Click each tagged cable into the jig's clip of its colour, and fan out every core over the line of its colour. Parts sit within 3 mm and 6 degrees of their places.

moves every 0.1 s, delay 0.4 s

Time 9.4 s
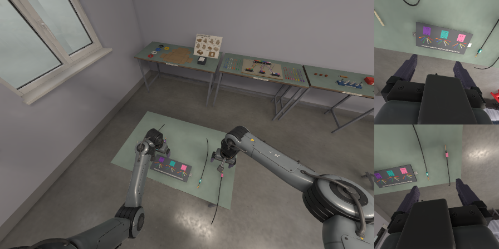C554 R549682316500600500594500467094e587585261 L457693335500600500594500467094e444650249

hold
R498500501
R489501506503500502500
R473502513507501505500e497510499
R458501521511503509500e495518498
R445497528514505512500e491526497
R439491534517508514500e489529496
R437483539518513517500e488533493
R444475541518518518500e487535491
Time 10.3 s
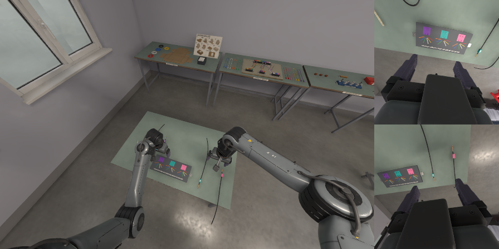C554 R541682320495600507594507466094e586587261 L457692335500600500594500467094e444650249

R457471541516523518500e486536488
R473469539513527518500e486535486
R490472534510528517500e487533485
R504478528507528515500e489530484
R514485521504526513500e490526485
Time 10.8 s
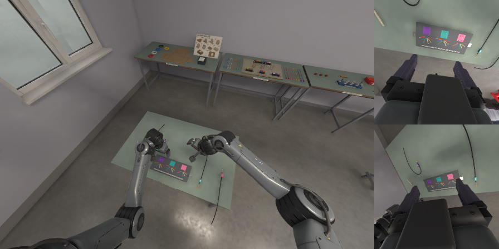C554 R511675338474589537580541456094e580603258 L457693335500600500594500467094e444650249

R516491514501521510500e492520487
R515496508500515506500e494513491
R509498504500509503500e497507495
hold
hold
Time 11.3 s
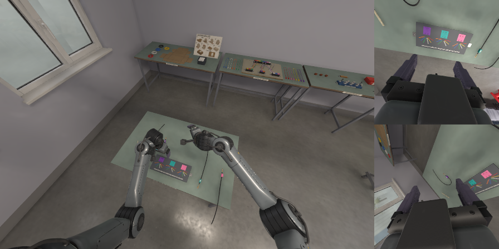C554 R508662355478573564530568433094e572619251 L457692335500600500594500467094e444650249

hold
R501500501500501501500
R506500503500505502500
R516500505499512504500e495508494
R528502506497520508500e491514490
R540507503495527511500e489517487
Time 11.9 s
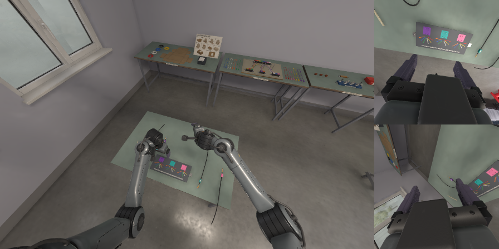C554 R511661357482573566520569430094e570623248 L457692335500600500594500467094e444650249

R552516497492533512500e488519484
R560527486488538513500e486520481
R564539471483541514500e484521478
R563549456480543515500e484521477
R555555443478542515500e485520476
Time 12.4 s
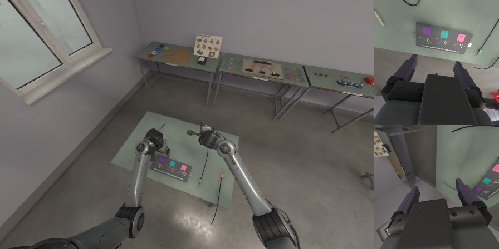C554 R523662359493574566490566425094e567629244 L457692335500600500594500467094e444650249

R544554436477538515500
R532549435478533513500
R521540441481527511500
R511528454485519508500
R505517472491512505500
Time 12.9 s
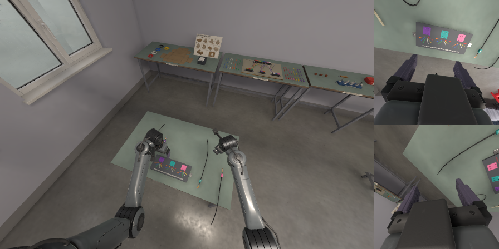C554 R556685341511593535423530444094e559640232 L457693335500600500594500467094e444650249

R502507489496505502500
R501501497
hold
hold
R500500501500507499460
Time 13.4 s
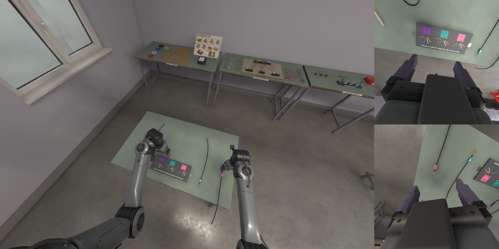C554 R567704313500600501402500480094e553645223 L457692335500600500594500467094e444650249

R500500501500516499460
R499500500500524500460
R499500500500528500500e495498505
R499500500500523500500
R499499501500516499460
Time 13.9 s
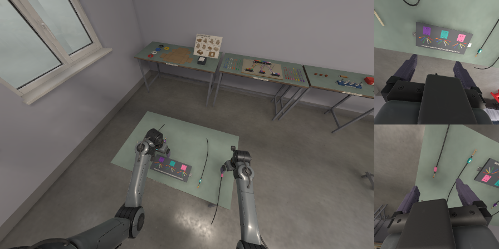C554 R567704312500600500401500485094e553645223 L457692335500600500594500467094e444650249

R501500500500508499460
hold
hold
hold
hold
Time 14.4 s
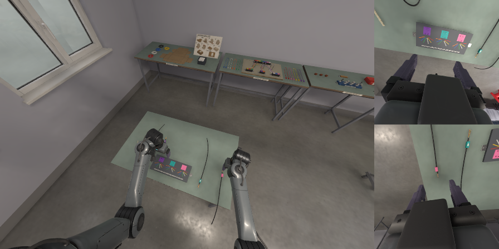C554 R567704312500600500404500527055e552645224 L457692335500600500594500467094e444650249

hold
R500501500 L500501500
R500505500e499504503 L500506500e500505500
R500512500e499511503 L500512500e500512500
R499517500e500518501 L499517500e500518500
R500521500e500520500 L500521500e499520500
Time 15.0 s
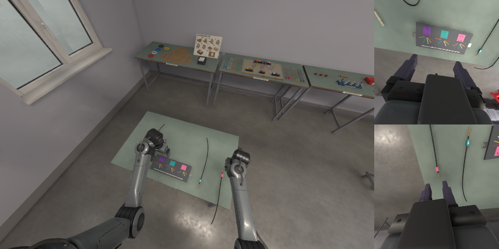C554 R567704312500600500404500529030e552645224 L457692335500600500594500467094e444650249

R501526500e499520501 L500526500e498521500
R500525500e499520501 L500525500e498521500
R499521500e500520500 L500522499e499521499
R500519500e501520500 L500520500e500520500
R500519500e501520500 L500518500e501520500
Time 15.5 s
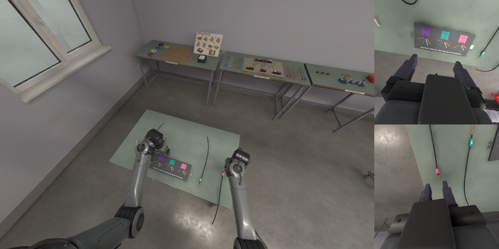C554 R567705312500600500404500529030e552643225 L457694335500600500594500467094e444649249

R500519500e501520500 L500518500e501520500
R500520500e501520500 L500520500e500520500
R500521500e500520500 L500521500e500520500
R500520500e500520500 L500520500e500520500
R500519500e501520500 L500519500e500520500
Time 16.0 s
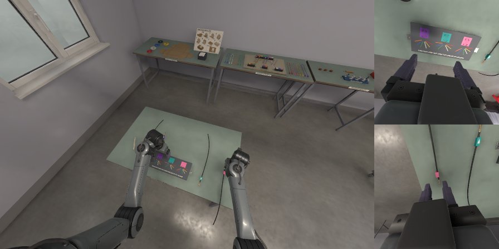C554 R567706312500600500404500528030e551643225 L457694335500600500594500467094e443649249

R500520500e500520500 L500520500e500520500
R500520500e500520500 L500520500e500520500
R500519500e501520500 L500519500e500520500
R500519500e501520500 L500519500e500520500
R500517500e501520500 L500518500e501520500
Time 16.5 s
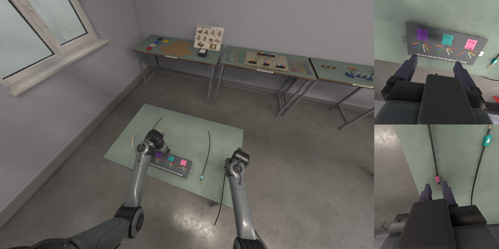C554 R567706312500600500404500528030e551643225 L457694335500600500594500467094e443649249

R500512500e502519500 L500513500e503519500
R500506500e502511500 L500506500e503511500
hold
hold
hold
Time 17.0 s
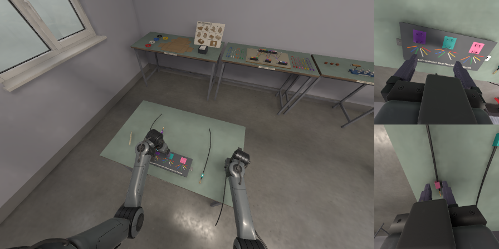C554 R567705312500600500404500529030e551643225 L457694335500600500594500467094e443649249

hold
R500502500 L500500500
R500506500
R500512500500501500500
R499518500500502500500
R499520500e490496507
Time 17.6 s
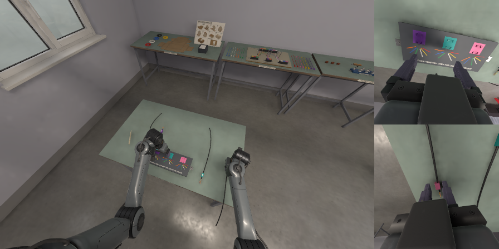C554 R567704312500600500404500528030e552644225 L457693335500600500594500467094e444650249

R499516500500501500500
R499511500
hold
hold
R500500500
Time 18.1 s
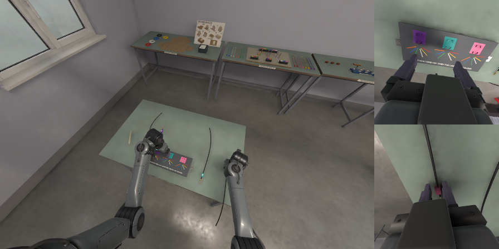C554 R567711312500600500405500530030e549644227 L457692335500600500594500467094e444650249

hold
R500501500500500500470 L500500500500500500460
L500500500500500500460
L500500500500500500460
hold
L500500500500500500460
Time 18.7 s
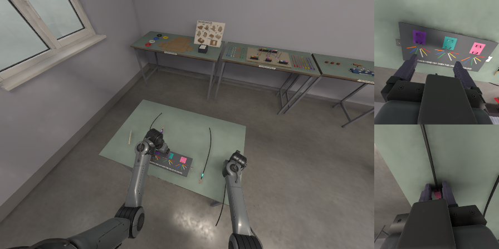C554 R567714312500600500405500531030e548643228 L457693335500600500594500467094e444650249

L500500500500500500460
L500500500500500500469
hold
hold
hold
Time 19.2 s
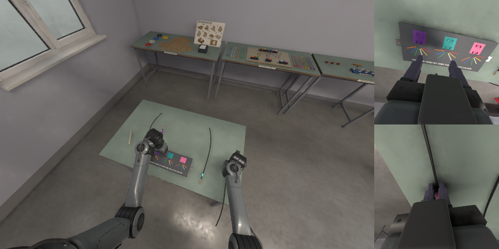C554 R567714312500600500405500531014e548643228 L457693335500600500594500467061e444650249

R500499500
R500493500
R501485500e501499502
R501473500
R499464502499497499500
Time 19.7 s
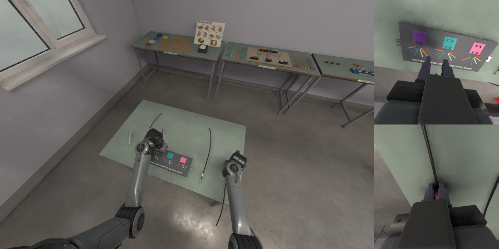C554 R567714312500600500405500531014e548643228 L457693335500600500594500467030e444650249

R498466503498488493500
R497474504497478487500 L501500500
R495486505498472482500 L506500501500502500500
R494496507500469480500 L514499501500505500500e508498505
R494499509502468480500 L525496502500508500500e514495509
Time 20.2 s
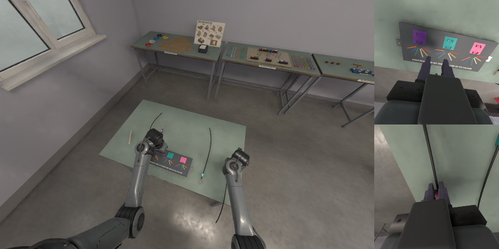C554 R567703313501600500404501529014e551643228 L457693335500600500594500467030e444650249

R494499510504467481500 L536495503500511500500e516493512
R493498512508468482500 L541494504500513500500e517491515
R491499512510468483500 L543494503500514500500
R489498512512468484500 L544494504500514500500
R488497513514468486500e532493488 L543494504500513500500
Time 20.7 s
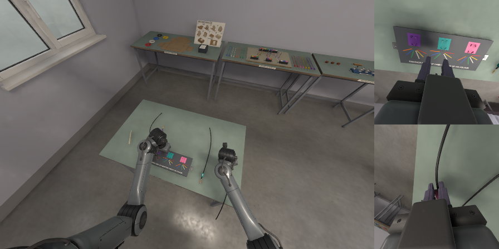C554 R564696316533594508409534478014e565642227 L464692336500600500592500460030e447649251

R487497513516467487500 L543493504500513499500
R487497513517467489500 L544494504500514499500
R485496512518468492500 L543494503500514500500
R483495512520468495500e526490488 L543494503500513500500
R483495511521467497500e524488492 L543495499500510500500
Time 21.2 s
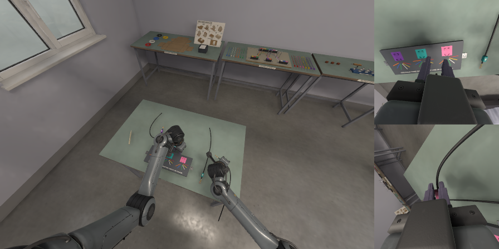C554 R558695323544574551451567444014e580639221 L487688338499600500579501438030e455644260

R483495511521467499500e518488496 L542497495500507499500
R482495509520467502500e511490502 L537498492500504499500
R481495508520468504500e504494508 L530499491
R480494508520468506500e492500516 L521500493
R479494510518469508500e478505523 L513500496
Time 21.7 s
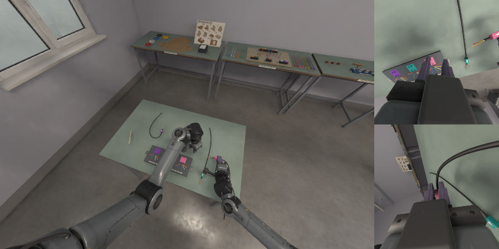C554 R550693329508543590496590457014e594634215 L511685339499600500561500421030e463636269

R479497515512478507500e468507526
R479500520506489504500
R484500517502496502500
R491500511
R498501505
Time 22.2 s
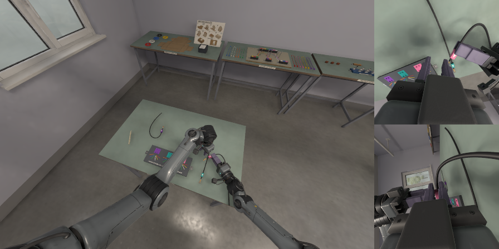C554 R539690333450507586503600494014e592632221 L526685335500600500559500419030e468632272

hold
L500500500
hold
hold
L501503500
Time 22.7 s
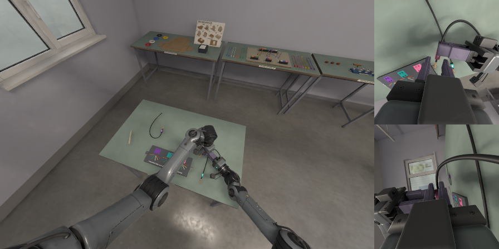C554 R532691340441500581500600499014e581635229 L526685335500600500559500419030e468632272

L501507499500501500500
L500510499500502500500
L500511499500502500500
L500509500
L500506500500501500500
L500503500
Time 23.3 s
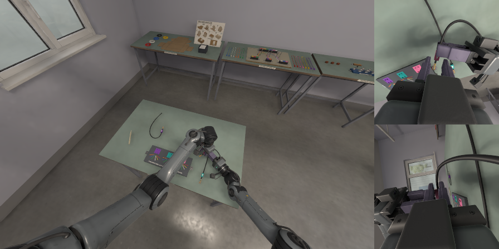C554 R532691340441500581500600499014e581635229 L527686335500600500558500419030e467631272

hold
hold
L500500500500500500470
hold
hold
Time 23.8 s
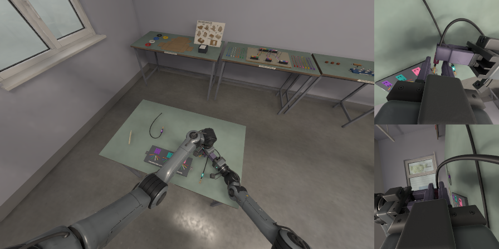C554 R532691340441500581500600499014e581635229 L527691335500600500556500417030e466631273

hold
hold
hold
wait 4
R500500501500500500516
hold
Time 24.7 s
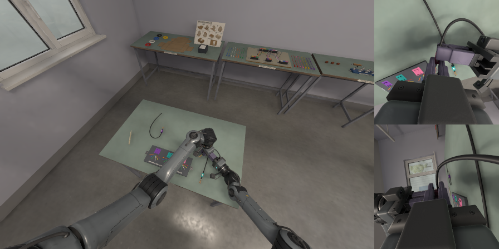C554 R532691340441500581500600499014e581635229 L526691335500600500556500417012e466631273

hold
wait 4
Re501504493
Re500507488
Re498508488
Re497507490
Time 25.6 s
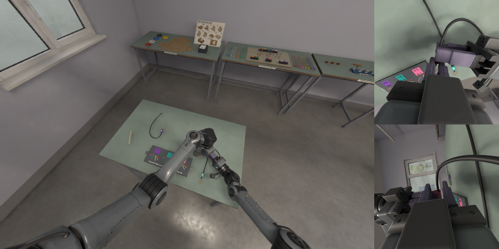C554 R532691340441500581500600499030e581635229 L527691335500600500556500417012e466631273

Re495507491
Re493507492
Re492507493
Re491507495
Re490506497
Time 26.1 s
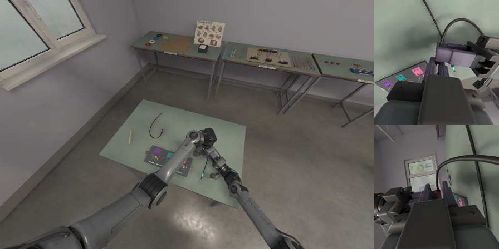C554 R532691340441500581500600500030e580638224 L527691335500600500556500417012e466631273

Re488505499
Re487504500
Re487503502
Re487503504
Re487502505
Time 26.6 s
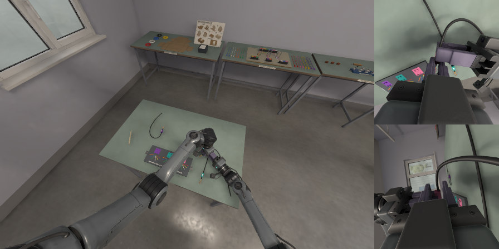C554 R532691340441500581500600500030e575642221 L527691335500600500556500417012e466632273

Re487500507
Re488499509
R501499499e491500505
R505499494e497503495
R511499485500500499500
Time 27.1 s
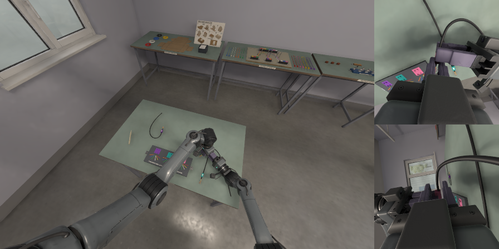C554 R532691340441500581500600499030e568643222 L527691335500600500556500417012e466632273

R519499474498501498500
R523502470494504495500
R521505473487508491500
R520507477481512489500 L498500501
R520507479478514488500 L495501504500497500500
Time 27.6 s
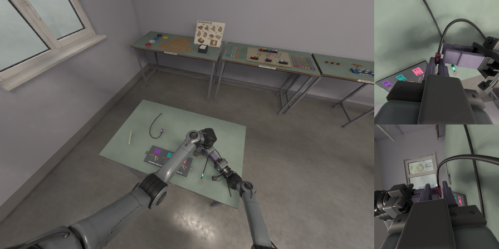C554 R536690336442501581501600499030e565645220 L527691335500600500556500417012e466632273

R520508479476515488500 L490504507500493500500
R520508477475515490500 L482507512500487500500
R520507475474515491500 L475509516500482500500
R520507475473514492500 L469512520500479500500
R519507475472514494500 L466513522500477500500
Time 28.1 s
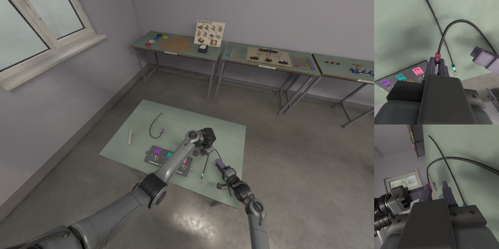C554 R548694322461538584516593466030e559653193 L525691336500600500559500419012e466632273

R518507475472515496500 L464513522501476501500
R517506474472514497500 L465512514501477501500
R518506472472514498500 L468510493500483500500
R517505472472514499500 L472507473500490500500
R516504473473513501500 L479504461500495500500
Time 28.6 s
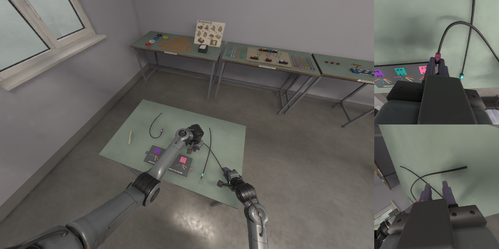C554 R559698307491579560511561421030e554653186 L509697346500600499585499447012e459634275

R513503477476512502500 L485503461
R508501485483508502500 L490508470
R505501491490505502500 L494512481
R502501496495502501500 L497512491
L499509498
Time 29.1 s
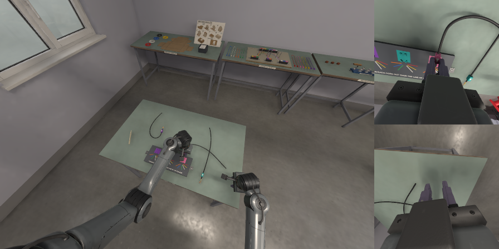C554 R568700292502599514488514402030e548653197 L494701336500600500595500468012e450644262

L500505500
hold
hold
hold
hold
